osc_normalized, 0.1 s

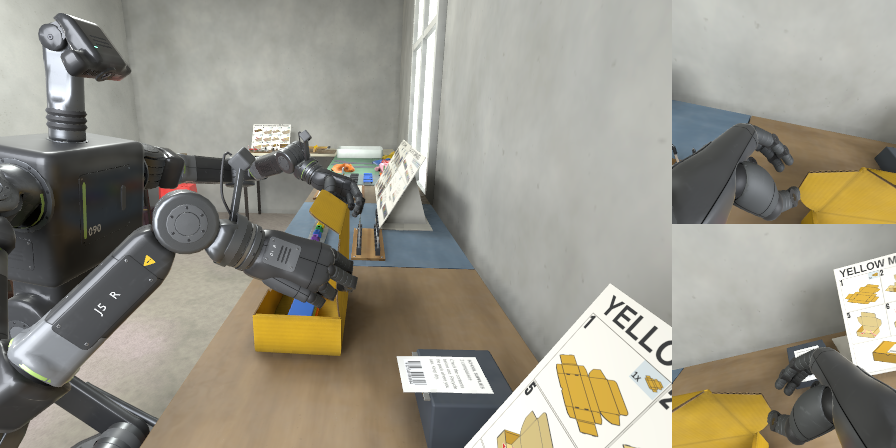R 583 -201 186, 26 72 -64, 94 -34 0, 26, tips 15 26 124, 24 67 125, 6 68 125, -10 40 66, -22 39 59. L 582 198 186, 26 -72 -65, -94 -34 0, 26, tips 15 -26 125, 24 -67 125, 6 -67 125, -10 -40 67, -21 -39 59. Base. Camera 644 -730 421, -9 96 -28, 100 10 0

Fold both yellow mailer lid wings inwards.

[0.003, 0.035, -0.012, 0.000, 0.000, 0.000, 0.45, 0.000, 0.000, 0.000, 0.000, 0.000, 0.000, 0.000, 0.000, 0.000, 0.000, 0.000, 0.000, 0.000, 0.000, 0.000, 0.005, -0.036, -0.010, 0.000, 0.000, 0.000, 0.47, 0.000, 0.000, 0.000, 0.000, 0.000, 0.000, 0.000, 0.000, 0.000, 0.000, 0.000, 0.000, 0.000, 0.000, 0.000, 0.000, 0.000, 0.000]
